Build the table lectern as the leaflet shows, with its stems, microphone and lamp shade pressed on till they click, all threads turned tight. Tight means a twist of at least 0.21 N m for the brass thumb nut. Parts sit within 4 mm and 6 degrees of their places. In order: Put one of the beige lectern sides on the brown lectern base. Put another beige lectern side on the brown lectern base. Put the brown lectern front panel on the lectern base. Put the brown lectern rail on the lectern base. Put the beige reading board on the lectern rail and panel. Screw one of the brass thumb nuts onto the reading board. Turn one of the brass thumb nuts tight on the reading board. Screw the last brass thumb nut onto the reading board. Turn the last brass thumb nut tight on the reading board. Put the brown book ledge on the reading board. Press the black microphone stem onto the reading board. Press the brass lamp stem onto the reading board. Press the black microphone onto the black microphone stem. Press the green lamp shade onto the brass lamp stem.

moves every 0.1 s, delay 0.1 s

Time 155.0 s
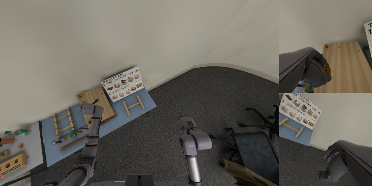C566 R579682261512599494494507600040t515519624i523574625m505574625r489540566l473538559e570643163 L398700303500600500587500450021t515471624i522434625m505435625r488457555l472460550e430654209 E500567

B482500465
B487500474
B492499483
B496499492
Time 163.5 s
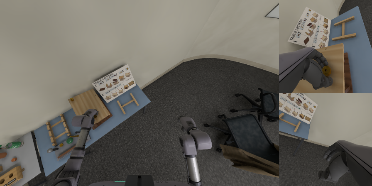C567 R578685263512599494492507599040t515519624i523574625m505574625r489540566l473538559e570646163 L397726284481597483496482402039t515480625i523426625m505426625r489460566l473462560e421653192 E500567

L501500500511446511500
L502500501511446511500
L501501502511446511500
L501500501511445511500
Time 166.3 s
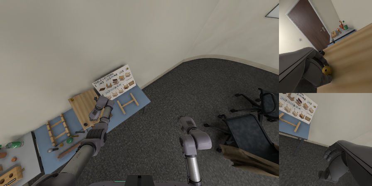C567 R578685263512599494492507599040t515519624i523574625m505574625r489540566l473538559e570646163 L398726284480597484561525575024t515473624i522433626m505435625r489460565l473462559e442649242 E500567

L500500500491547492500t501485496i499510497r500500497
L501500500490552491500t502483495i499511497m500507497r500500497l500500498
L501500500490553491500t502481495i499512497m500508497l500500498
L500500500489555491500t502480494r500500497l500500498
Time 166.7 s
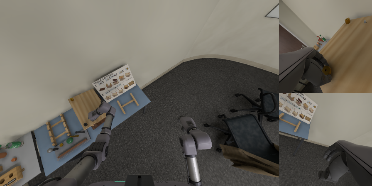C568 R578685263512599494492507599040t515519624i523574625m505574625r489540566l473538559e570646163 L398726284481597483597521511022t515472624i522433626m505435625r489460561l473462556e444657217 E500567

L500500500490555491500i499513496l500500498
L500500500490555491500t502481494r500499497l500499498
L500500500490555491500
L500500500489553490500
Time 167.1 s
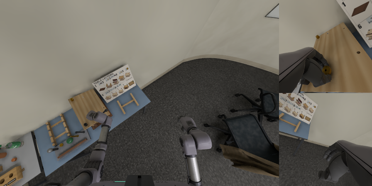C567 R578685263512599494492507599040t515519624i523574625m505574625r489540566l473538559e570646163 L398726284480597483582507443022t515471624i522434626m505435625r489460558l473462554e439657201 E500567

L499500500489554490500r500499499l500499498
L499500500489554490500
L500500500489555490500
L500500500489554490500r500498499l500499499
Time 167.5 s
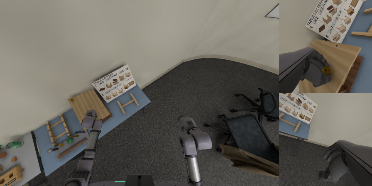C567 R578685263512599494492507599040t515519624i523574625m505574625r489540566l473538559e570646163 L397726284480596483517486402022t515472624i522434626m505436625r488458557l472461552e424654192 E500567

L500500500489554490500
L499500500488554490500
L499500500488554490500
L499500500488554490500
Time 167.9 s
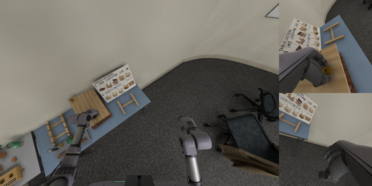C567 R578685263512599494492507599040t515519624i523574625m505574625r489540566l473538559e570645163 L397726284479596484433474431022t515472624i522434626m505436625r488457556l472460551e407648205 E500567

L499500500487554490500
L500501500487555490500
L500501499487553491500
L500500499487555491500
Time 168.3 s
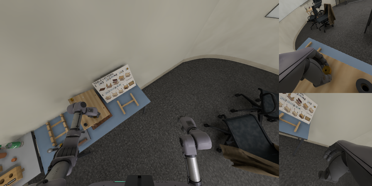C567 R578685263512599494492507599040t515519624i523574625m505574625r489540566l473538559e570646163 L397727285480597485402480504022t516472624i522434625m505436625r488457556l472460551e412647231 E500567

L500500499487555491500
L501500498489544493500
L501500498493524497500
hold
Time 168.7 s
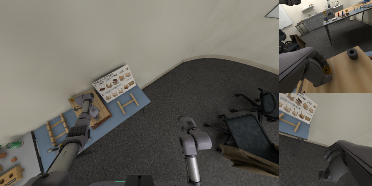C567 R578685263512599494492507599040t515519624i523574625m505574625r489540566l473538559e570646163 L397727285481597485423495564022t516472624i522434625m505436625r488457556l472460551e421642249 E500567

hold
Lt500481494
Lt500489497i499507498m500504498
L500499500500497501500t500499500i500501500m500501500
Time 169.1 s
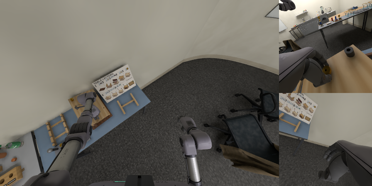C567 R578685263512599494492507599040t515519624i523574625m505574625r489540566l473538559e570646163 L397727285480597484428497569022t515472624i522434625m505436625r488457556l472460551e423641251 E500567

L500499500501495501500t501501500i500499500m500499500
L500500500501494501500
L500500500502491501500t501500500i500499500m500499500
L500500500503485502500t501501500i500499500
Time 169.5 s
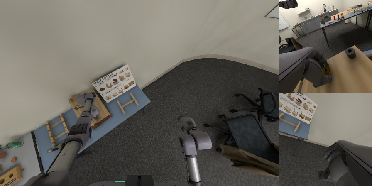C567 R578685263512599494492507599040t515519624i523574625m505574625r489540566l473538559e570646163 L397727285480597484424495565026t515474625i522432626m505434625r488457556l472460551e422642250 E500567

L499500499504478504500t500504500i500495500m500496500
L499500500506470505500t500507500i501494500m500492500r500502504l500502504
L499500499508462506500r500501505l500501504
L499500499510454508500t499503500i500498500m500496500r500501505l500501504
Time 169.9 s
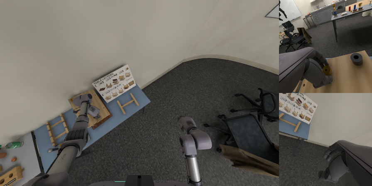C567 R578685263512599494492507599040t515519624i523574625m505574625r489540566l473538559e570646163 L397727285480597484408487537033t516477625i523428626m505430625r488457556l472460551e417645240 E500567

L500500499511449508500r500501505l500501505
L501501499512447508500r500501505
L501500499512447508500r500501504l500501504
L501500499512447509500r500501503
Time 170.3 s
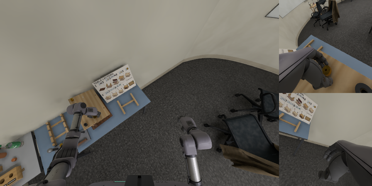C567 R578685263512599494492507599040t515519624i523574625m505574625r489540566l473538559e570646163 L397727285479596483409475466039t515480625i523426626m505426625r489459563l473462558e407648215 E500567

L500501499512448509500
L501501500512447509500
L501501500512448509500
L501501500512447510500
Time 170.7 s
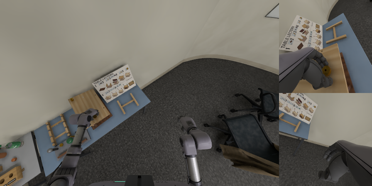C567 R578685263512599494492507599040t515519624i523574625m505574625r489540566l473538559e570646163 L397726284481597483473478406039t515480625i523426626m505426625r489460566l473462560e416651194 E500567

L501501500511447511500
L501501500511447510500
L501501501511447510500
L501501501511447511500
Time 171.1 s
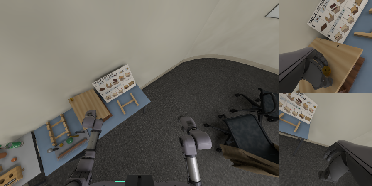C567 R578685263512599494492507599040t515519624i523574625m505574625r489540566l473538559e570646163 L397726284482597483541492409039t515480625i523426626m505426625r489460566l473462560e429655193 E500567

L501501501510447511500
L501501500510447510500
L500500500510447510500
L500500500510446510500
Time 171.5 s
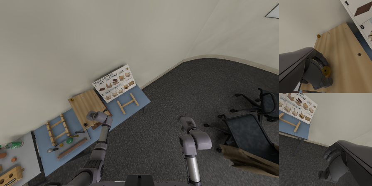C567 R578685263512599494492507599040t515519624i523574625m505574625r489540566l473538559e570646163 L398727284481597484593512464039t515480625i523426626m505427625r489460566l473462560e441658206 E500567

L501500501509447510500
L500500501509446509500
L500500500510447509500
L500500500510447509500
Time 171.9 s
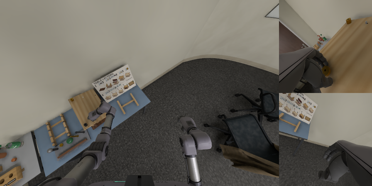C567 R578685263512599494492507599040t515519624i523574625m505574625r489540566l473538559e570646163 L398727285480597485587524543039t515480625i523426626m505426625r489460566l473462560e444654229 E500567

L501500499507456507500
L501499499503477503500
L500499499
hold
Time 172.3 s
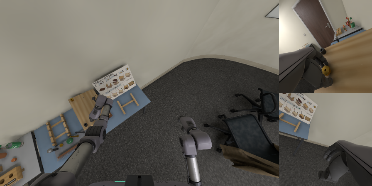C567 R578685263512599494492507599040t515519624i523574625m505574625r489540566l473538559e570646163 L397727285479597484545524586039t515480625i523426626m505426625r489460566l473462560e441647247 E500567

hold
hold
L500500500499502500500t500498500i500502500m500502500
L500501500499504499500t500494500i499506500m500505500
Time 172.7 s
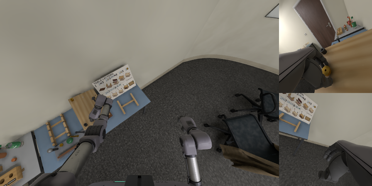C567 R578685263512599494492507599040t515519624i523574625m505574625r489540566l473538559e570646163 L397727285480597484545524586039t515480625i523426626m505426625r489460566l473462560e441646248 E500567

L500501500499505499500m500505500
L500500500499505499500t500495500i499506500m500505500
L500500500499504499500t500495500i499507500m500505500
L500500500499504499500t500495500i500502500m500505500
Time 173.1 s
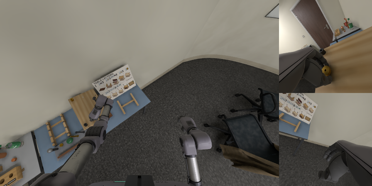C567 R578685263512599494492507599040t515519624i523574625m505574625r489540566l473538559e570646163 L397727285480597484551524582028t515474625i522432626m505432626r489460566l473462560e441647246 E500567

L501501500499506499500t500499500i500503500m500501500
L501501500499509499500t501492498i500506498m500503498r500500499l500500499
L500501500496519497500t501485496i499511497m500507497r500500497l500500497
L500501500494532494500t502480493i499513496m500510496
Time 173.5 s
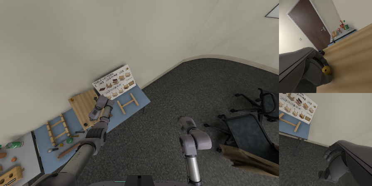C567 R578685263512599494492507599040t515519624i523574625m505574625r489540566l473538559e570646163 L397727285480597484561525575024t515472625i522433626m505434625r489460566l473462559e442650241 E500567

L501501500491543492500m500509497r500500497
L501501499490550492500t501480494i499514496m500509497r500500497l500500498
L500501500490554491500i499513496l500500498
L500501499490555490500t501481494i499514496r500500497l500500498
